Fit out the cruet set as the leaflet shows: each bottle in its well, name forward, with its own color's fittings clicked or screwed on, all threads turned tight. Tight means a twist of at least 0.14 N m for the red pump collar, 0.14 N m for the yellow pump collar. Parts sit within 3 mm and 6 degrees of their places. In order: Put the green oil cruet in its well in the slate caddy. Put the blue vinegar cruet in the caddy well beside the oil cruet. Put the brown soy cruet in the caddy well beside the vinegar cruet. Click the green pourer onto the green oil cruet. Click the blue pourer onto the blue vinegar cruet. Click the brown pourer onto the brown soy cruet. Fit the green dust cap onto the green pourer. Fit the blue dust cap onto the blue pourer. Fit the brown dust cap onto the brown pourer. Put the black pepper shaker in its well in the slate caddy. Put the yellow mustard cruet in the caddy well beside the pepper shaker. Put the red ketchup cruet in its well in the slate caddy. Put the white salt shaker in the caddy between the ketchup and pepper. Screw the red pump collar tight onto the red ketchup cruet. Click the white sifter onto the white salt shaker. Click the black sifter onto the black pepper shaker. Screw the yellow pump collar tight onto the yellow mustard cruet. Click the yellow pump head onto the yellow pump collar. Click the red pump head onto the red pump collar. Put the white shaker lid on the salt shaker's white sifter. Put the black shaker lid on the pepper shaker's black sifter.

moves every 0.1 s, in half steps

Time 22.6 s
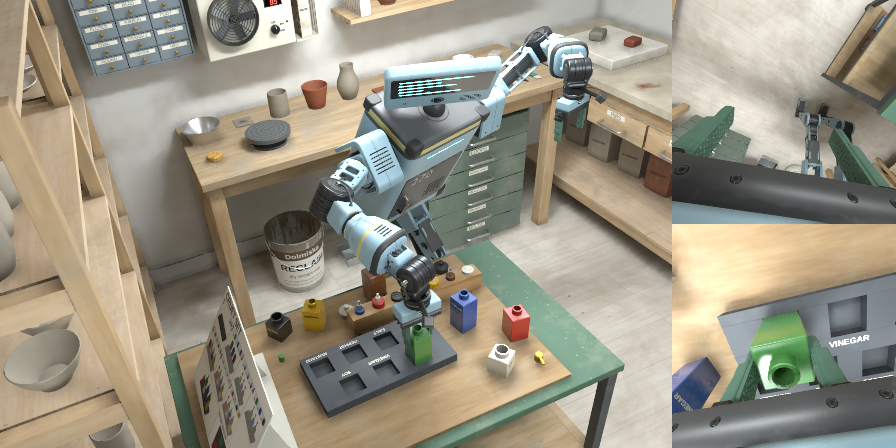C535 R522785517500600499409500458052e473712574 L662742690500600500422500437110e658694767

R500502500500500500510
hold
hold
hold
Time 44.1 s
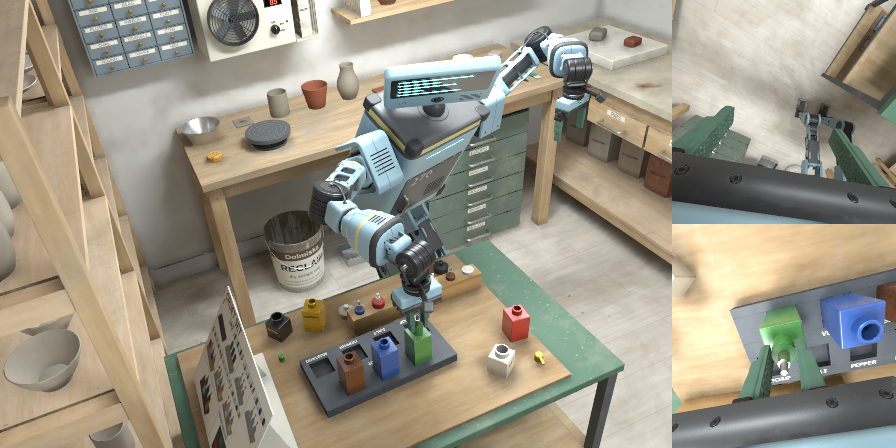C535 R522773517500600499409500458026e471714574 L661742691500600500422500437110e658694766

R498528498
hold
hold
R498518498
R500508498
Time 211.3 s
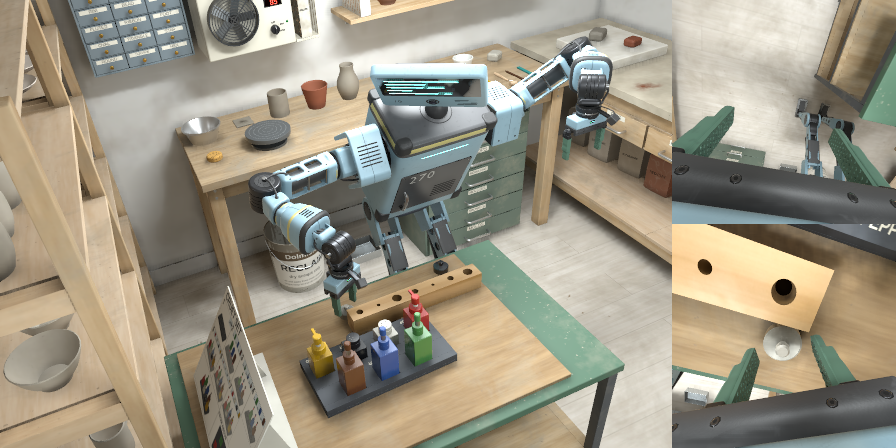C535 R475800566500600500440500420061e422730620 L661742658500600500408500461110e678694732

R502546499500500500460
R500528500500500500460
R500510500500500500460
R500500500500500500460
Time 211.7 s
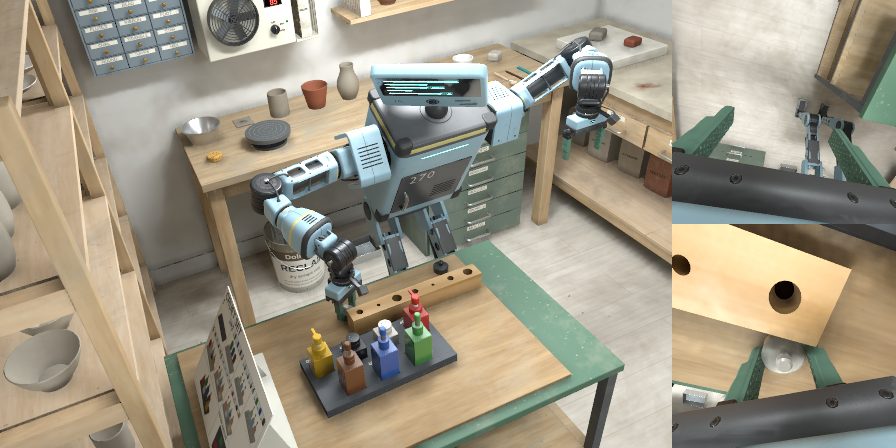C535 R475805566499600500440500420046e423731619 L661742658500600500408500461110e678694732

R500496500500500500490
R500470500500500500490
R502438499500500500490
R505420497
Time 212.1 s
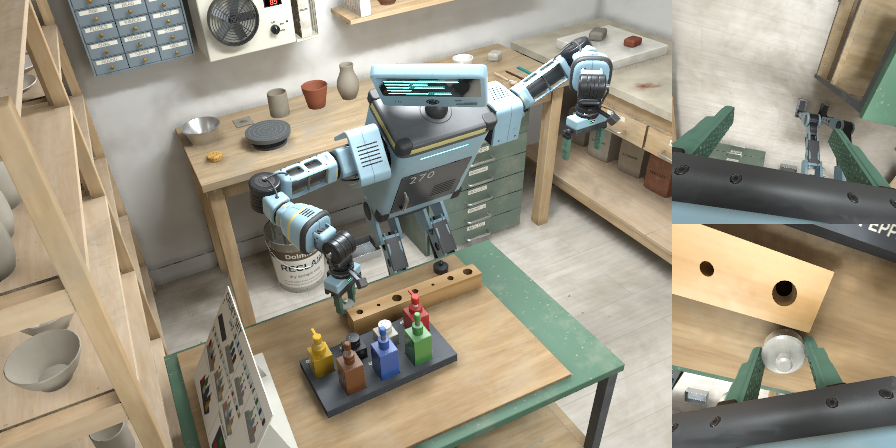C535 R476796566499600500440500420046e422730620 L661742658500600500408500461110e678694732

R510416489
R531426461500498500500e526468466
R552440432e554456438
R568456415500498500500
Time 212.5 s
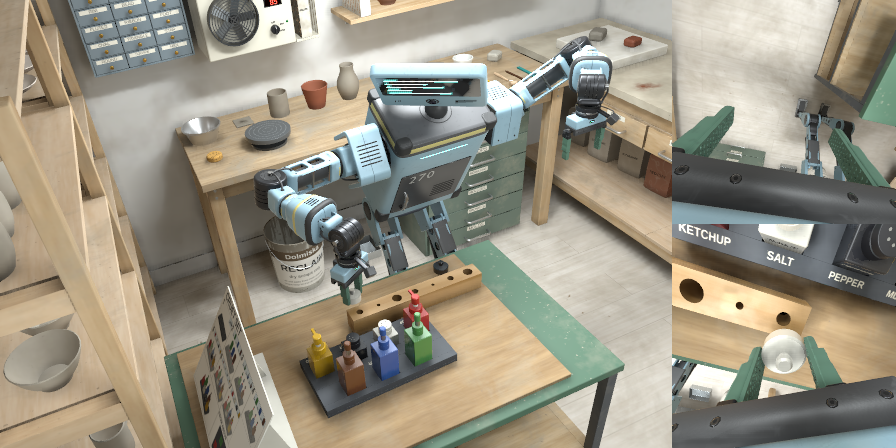C535 R483781556499600500441500419046e428723613 L661742658500600500408500461110e678694732

R574464406499498498500
R575474403
R573484408498498501500
R557506429498496501500
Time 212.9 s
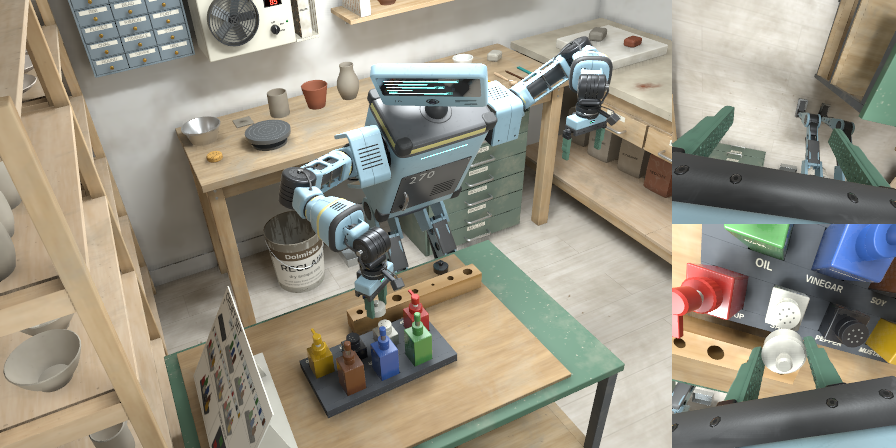C535 R499777536499600501442500418046e449715597 L662742658500600500408500461110e678694732

R536522455
R513520478
hold
hold
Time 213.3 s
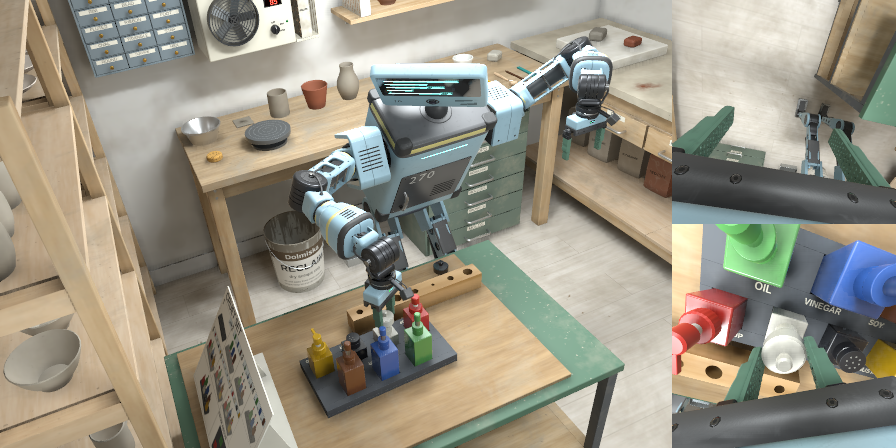C535 R502780532500600500443500418046e456715593 L661742658500600500408500461110e678694732

hold
R499508498
R498516499499500502500
R498518499
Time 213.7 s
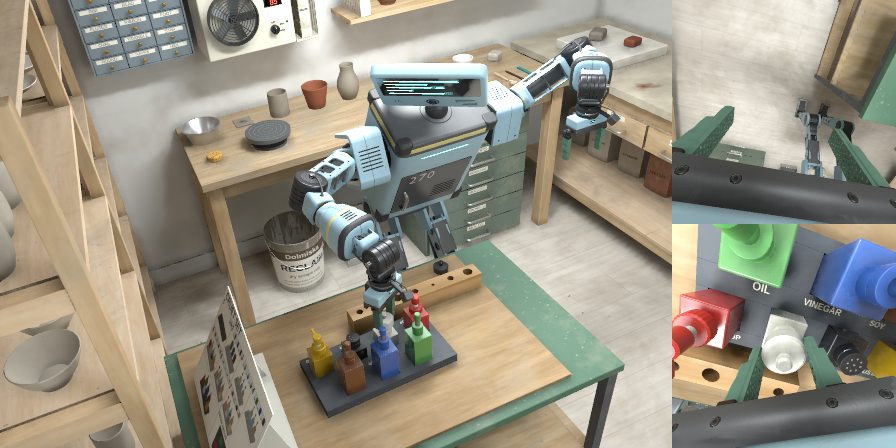C535 R502782532499600500443499418046e456716593 L661742658500600500408500461110e679694732

R500516500
R500522500
R500524500
R500516500
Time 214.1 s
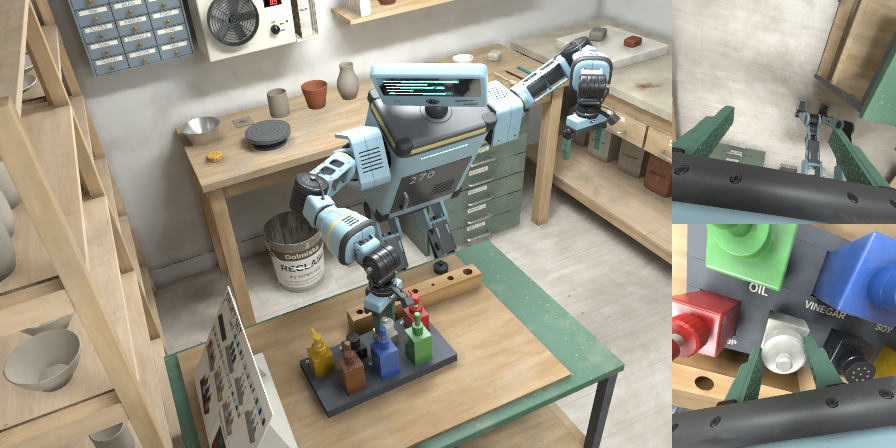C535 R502786532499600500443499418046e457717592 L661742658500600500408500461110e679694732

hold
hold
R501504502500500500511
hold
hold
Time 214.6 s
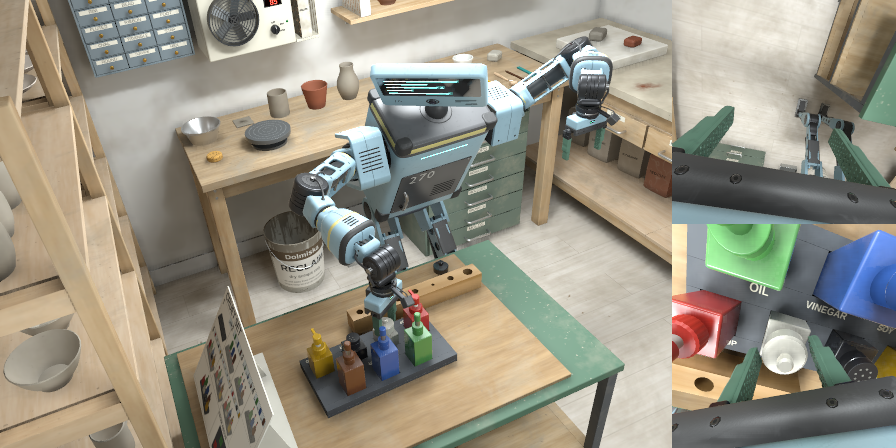C535 R502787532499600500443499418057e456718592 L661742658500600500408500461110e679694732

hold
R500482500
R501450502
R514430521499494498504e487478512
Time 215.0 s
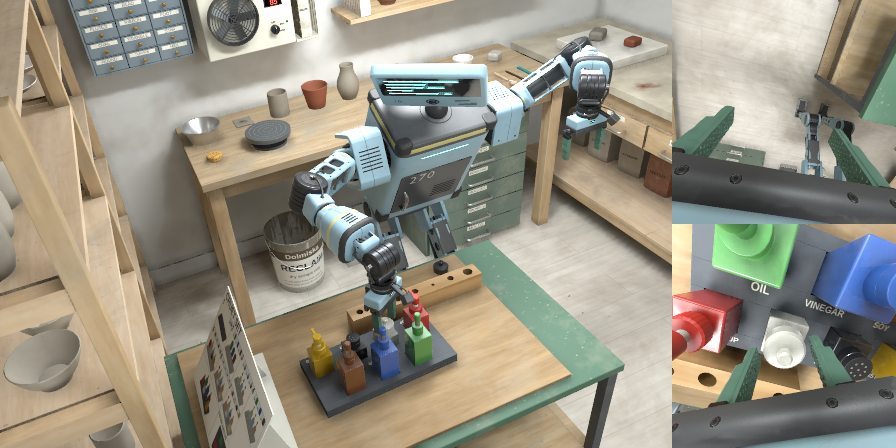C535 R502782532499600500443499418057e456716593 L661742658500600500408500461110e679694732

R535430555499484496500e474478519
R550442580497476495500
R558452594496474493500
R562464601497472490500
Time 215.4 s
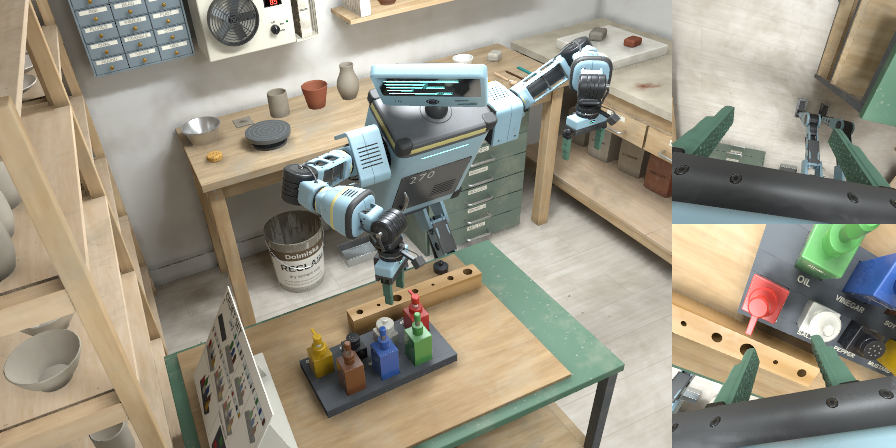C535 R511769548503600497456499410061e450711598 L661742658500600500408500461110e678694732

R565476605499470490500
R567496604500470492500
R567520602500470492500e501504498
R565540603500470492500e508514490
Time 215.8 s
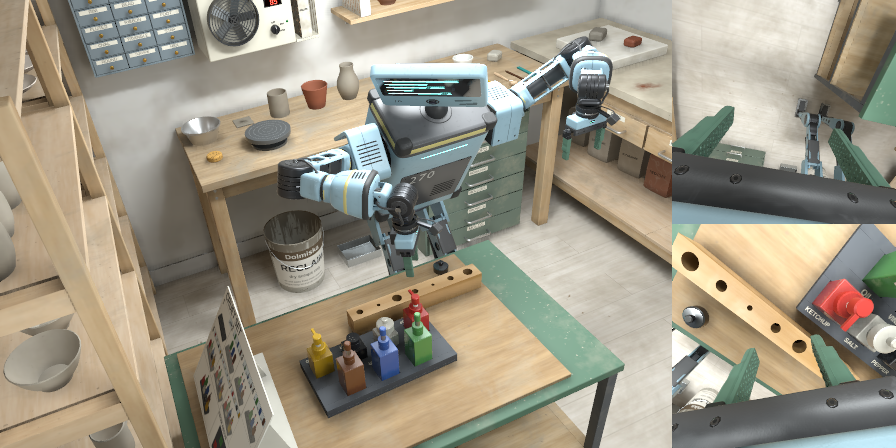C535 R525768570509600497477499403061e448709599 L661742658500600500408500461110e678694732

R562550599500472492500
R561554597500472492500
R561558597502472491500
R561560595502474491500
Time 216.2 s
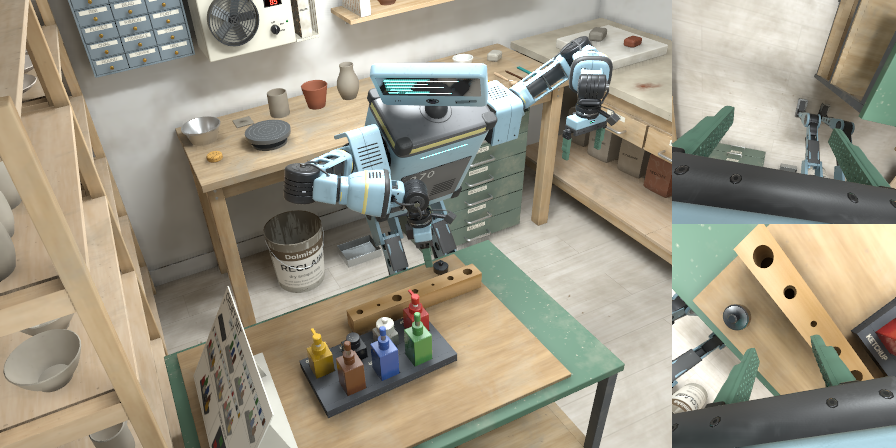C535 R538779592515599499498500400061e454710595 L661742658500600500408500461110e679694732

R558562592502474491500e558514470
R547560576502478491500e555520473
R532556551500486494500e539526477
R517540524501492496500
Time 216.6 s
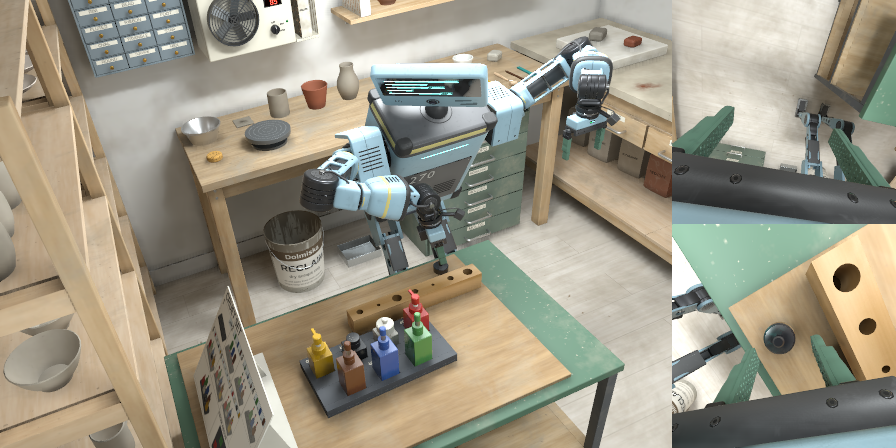C535 R548792608520598502513500401061e465714590 L662742658500600500408500461110e678694732

R506520509
R501506502500500500500
hold
hold
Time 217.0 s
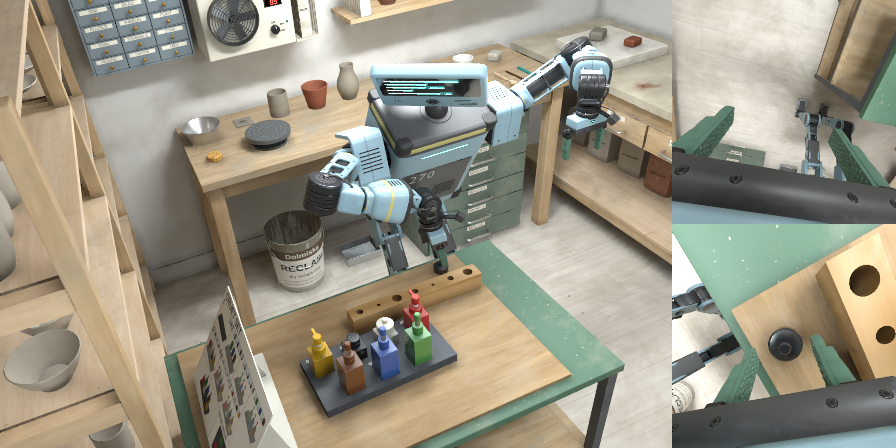C535 R548794609521598503514500401061e466715589 L661742658500600500408500461110e678694732

R499520498
R498542499
R498550501
R498544501500500500460
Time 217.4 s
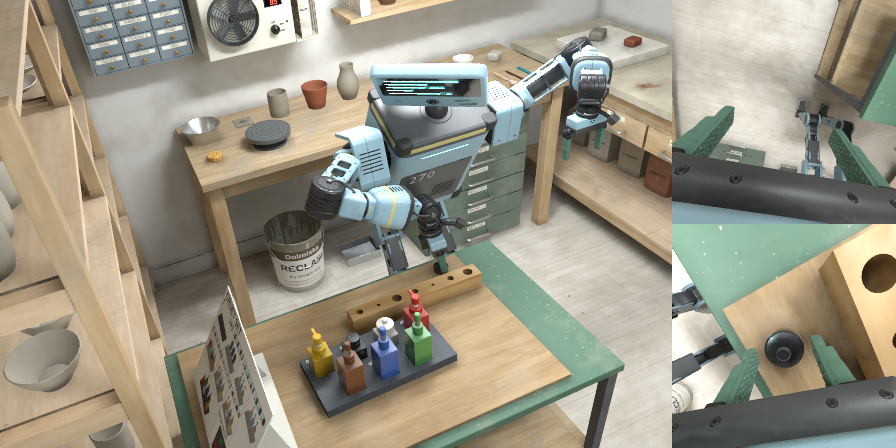C535 R548801609521598503515500401061e468719588 L661742658500600500408500461110e678694732

R498526501500500500460
R500508500500500500460
R500500500500500500460
R500496500500500500490
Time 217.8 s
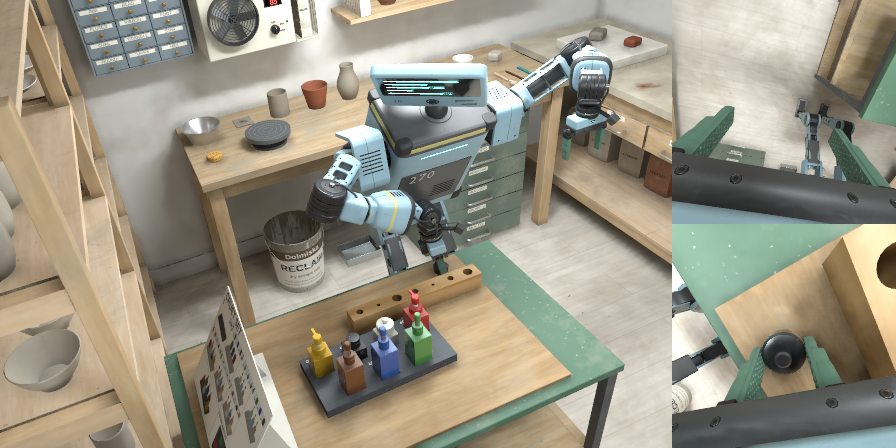C535 R548804609521598503514500401045e469720587 L661742658500600500408500461110e678694732

R500470500500500500490e495488505
R500440500500500500490e484472510
R497422495e477460516
R488420485e466462521
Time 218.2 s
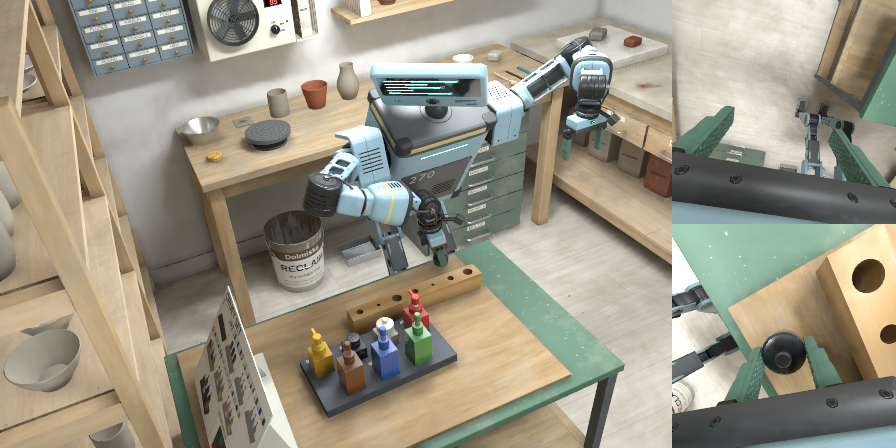C535 R547794608521598503514500401045e465715589 L661742658500600500408500461110e679694732

R465432455e439482529
R441452427e421502536
R426464410e415516539
R425468406
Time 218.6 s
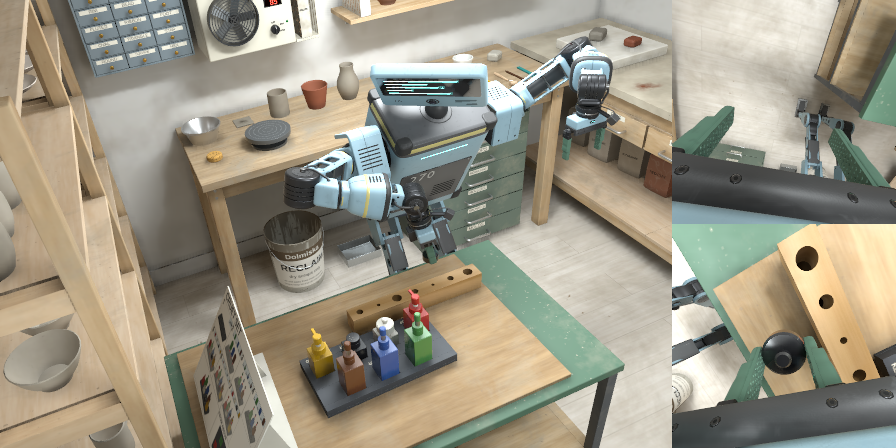C535 R537782595521598503515500401045e450714597 L661742658500600500408500461110e679694732

R425472404501498502500
R425474406
R425476404
R425480404
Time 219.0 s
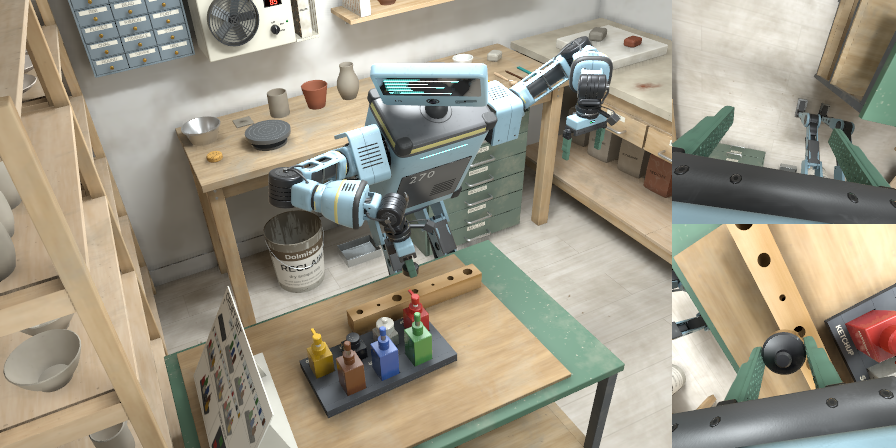C535 R521776574521598504516501401045e439717603 L662742658500600500408500461110e679694732

R423480405e484512510
R423482405498498501500e491512505
R425486404e501506498
R424490402e510502491
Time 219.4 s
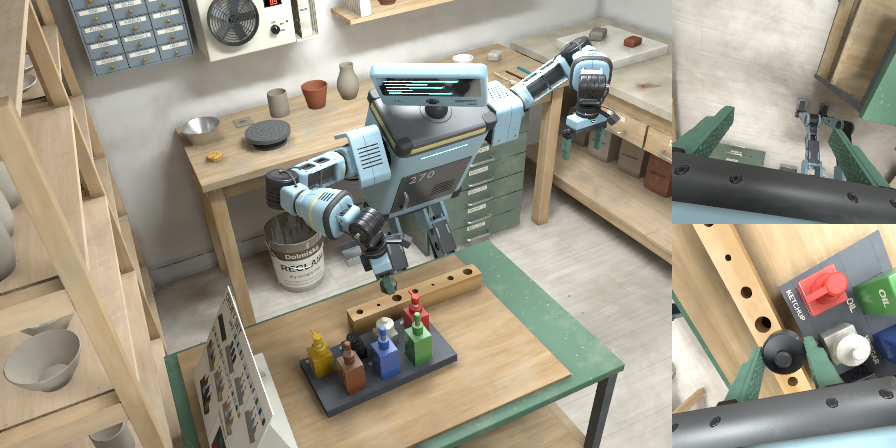C535 R505772553521598504517500401045e437719604 L661742658500600500408500461110e678694732

R424498402
R424504402
R427514406
R433524412501498502500
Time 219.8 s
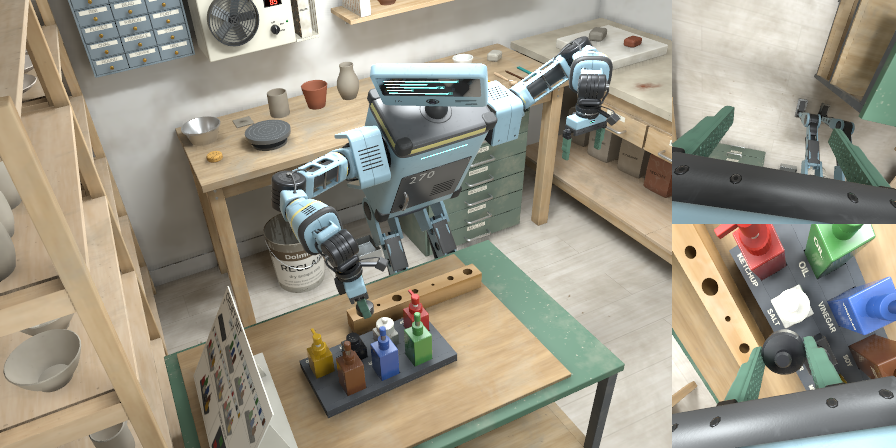C535 R488772532521598504517500401045e443719600 L661742658500600500408500461110e679694732

R451534434
R471538460
R487526481
hold
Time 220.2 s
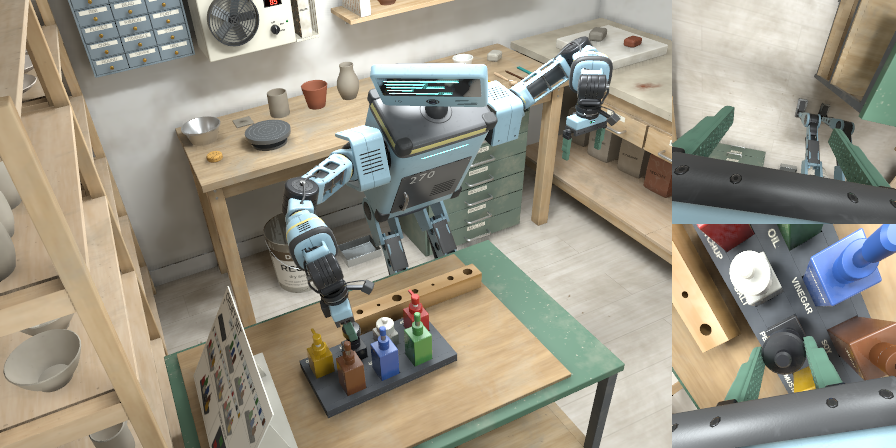C535 R481779522520598505518501402045e450722595 L661742658500600500408500461110e679694732

R502500499498500501500
hold
hold
R501510498
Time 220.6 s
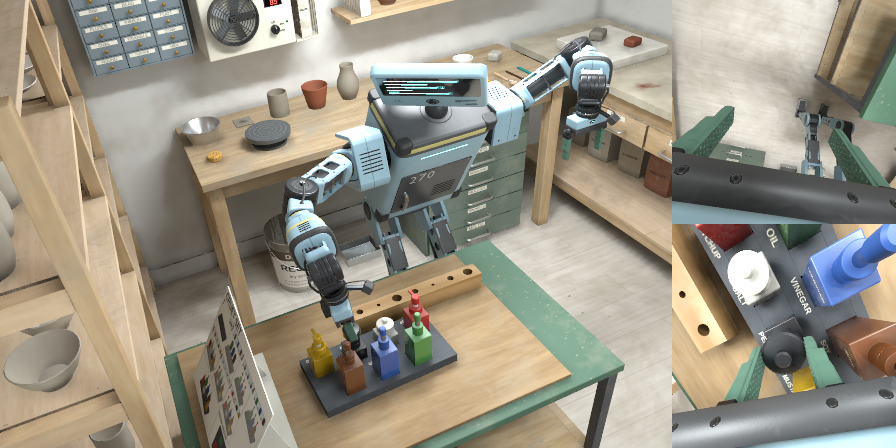C535 R481779522520598504518500402045e450722595 L661742658500600500408500461110e679694732

R503518497
R504518499
R502516499
R500520500
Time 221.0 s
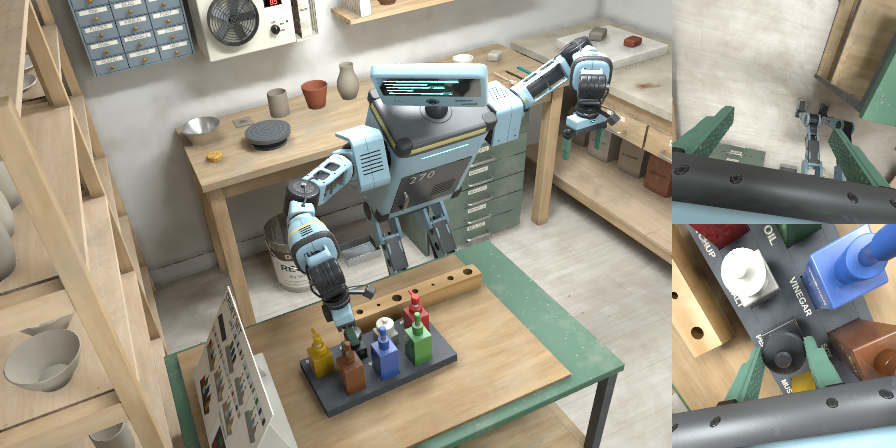C535 R481783522520598504518500402045e451723594 L661742658500600500408500461110e678694732

R500524500
R500516500
hold
hold
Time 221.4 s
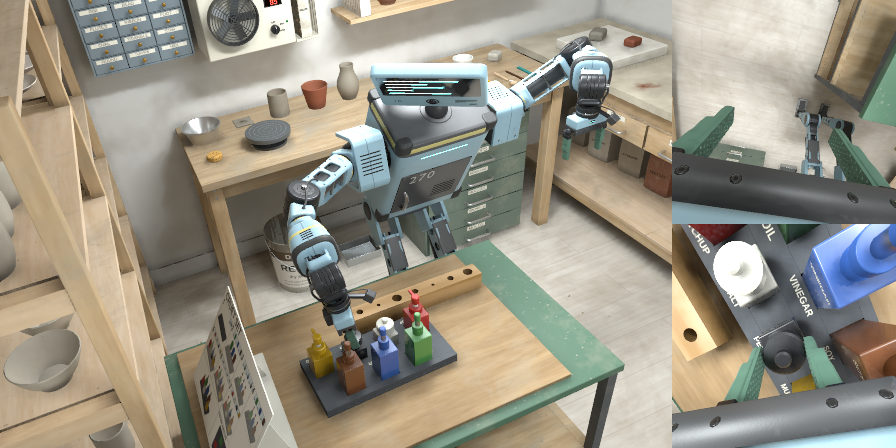C535 R481786522520598504518500402045e451724594 L661742658500600500408500461110e678694732

R500502500500500500512
hold
hold
hold
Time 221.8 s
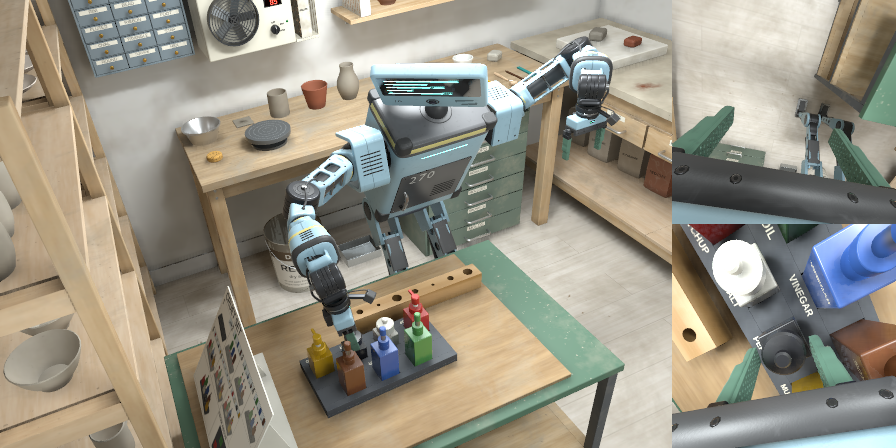C535 R481786522520598504517500402057e450724594 L661742658500600500408500461110e679694732

R500484500
R499454502
R487432522499504502500
R467430556500508506500
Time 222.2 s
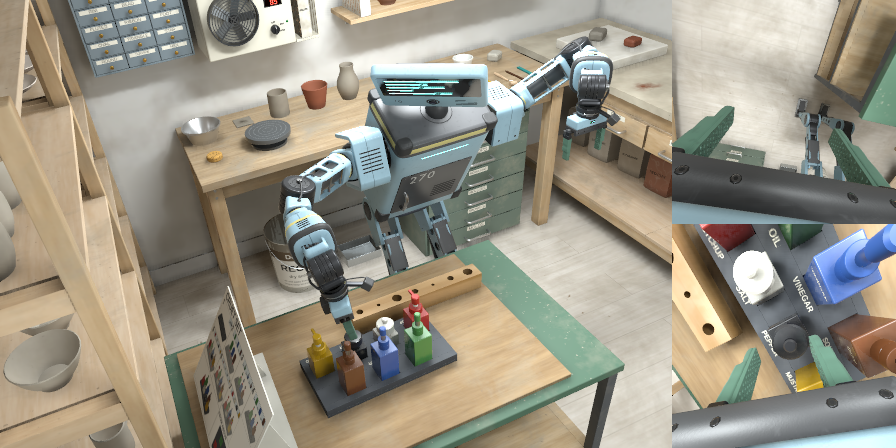C535 R479776525519598503516500401057e448721596 L662742658500600500408500461110e678694732

R452436583500510508500
R445446597500510508500e409506576
R444454602501510510500e415524579
R443458602501512510500
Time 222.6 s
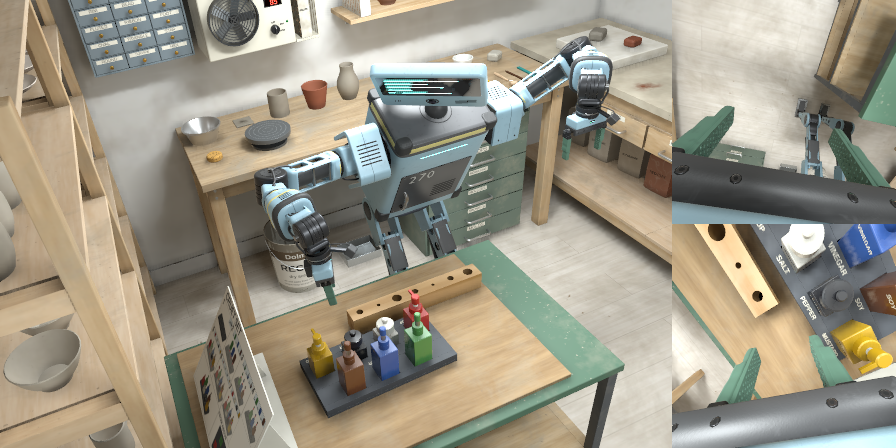C535 R468764546512599500508499400057e429721612 L661742658500600500408500461110e679694732

R443462604501512510500
R442468607503512510500
R451476588503510510540
R471486553503506505540
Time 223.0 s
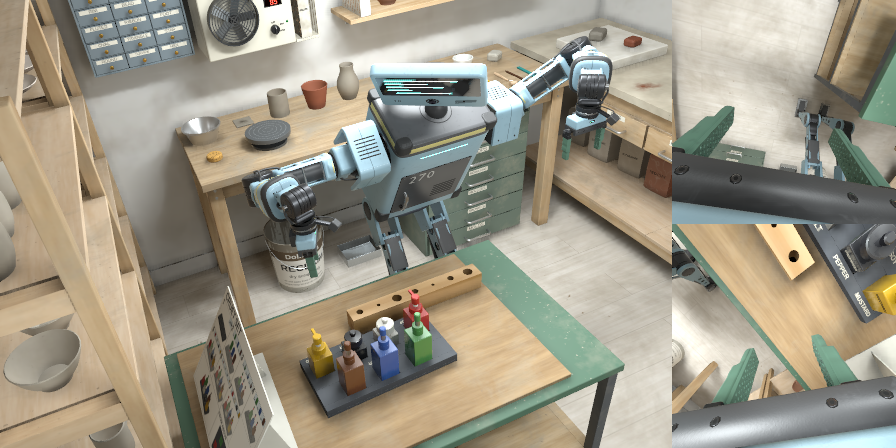C535 R457758566506600499500499400070e417731627 L661742658500600500408500461110e679694732

R483494529503502503540
R487498522503502503533
R487496522
R487496522501502502500
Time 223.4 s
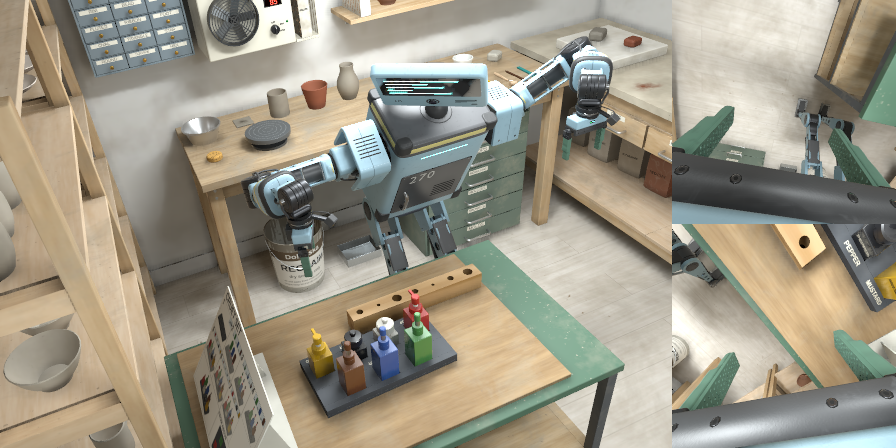C535 R454757571504600500498500400110e416734630 L661742658500600500408500461110e679694732

R489496522501502502500
R489496522501504502500
R487496522e493500519 Le499500498
R487496522501502502500e489492522
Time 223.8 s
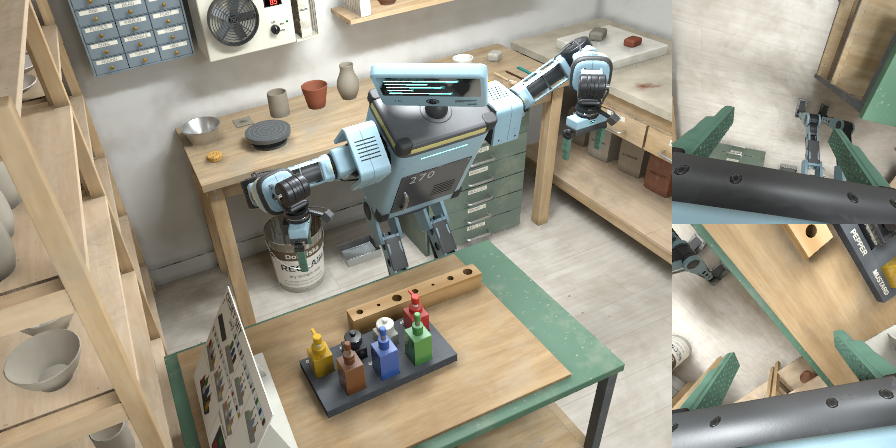C535 R452756575503600500496500400110e414736634 L661742658500600500408500461110e678694732

R484496531501502504500e487488530 Le498496501
R479492539501504504500e486488539 Le498500501
R479492537501504504500e489490538
R489492520e493494520
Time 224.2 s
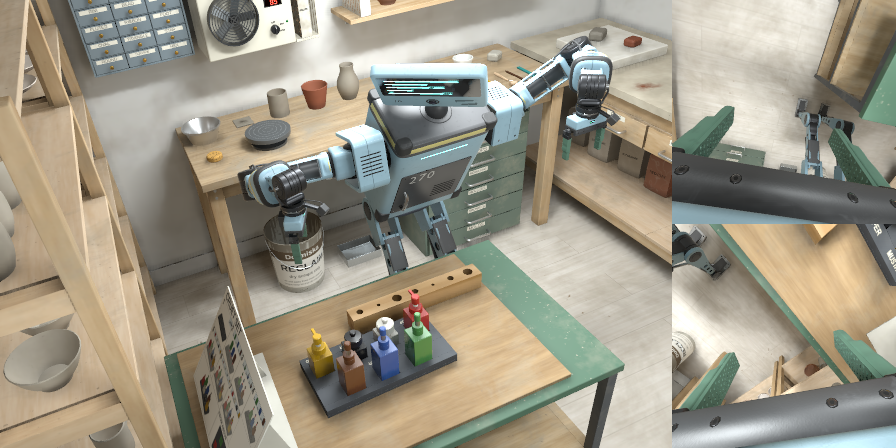C535 R448755582500600500494500400110e412734641 L661742658500600500408500461110e678694732

Re498498507
R500502500
hold
R500500500
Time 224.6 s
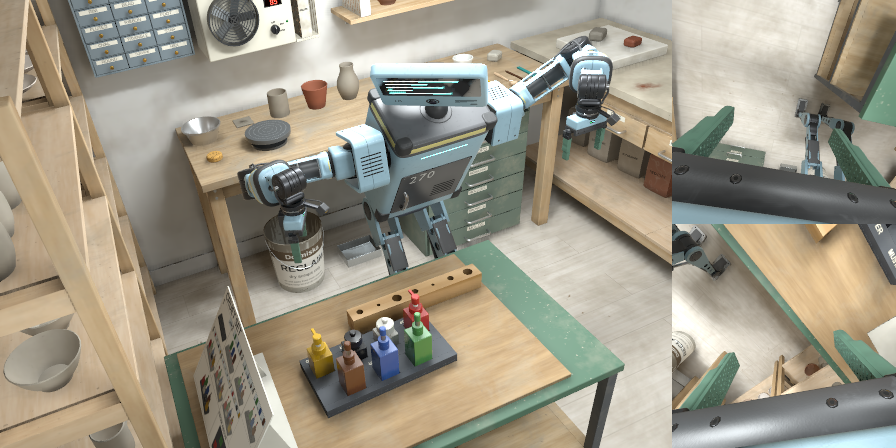C535 R448755582500600500494500400110e411734642 L661742658500600500408500461110e678694732

hold
hold
hold
hold
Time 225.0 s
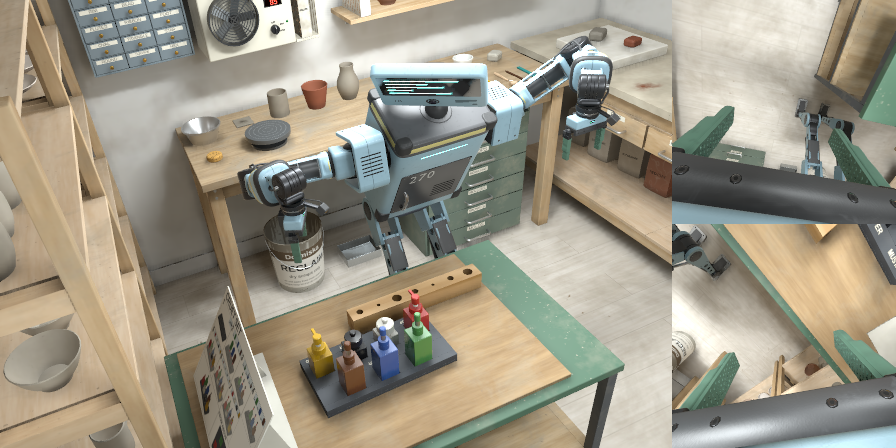C535 R448755582500600500494500400110e411734642 L661742658500600500408500461110e678694732

hold
hold
hold
hold
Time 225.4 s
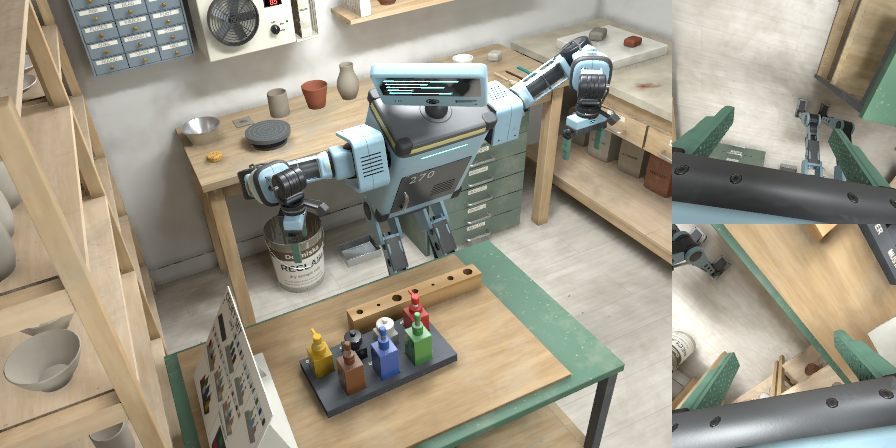C535 R448755582500600500494500400110e411734642 L661742658500600500408500461110e678694732

done
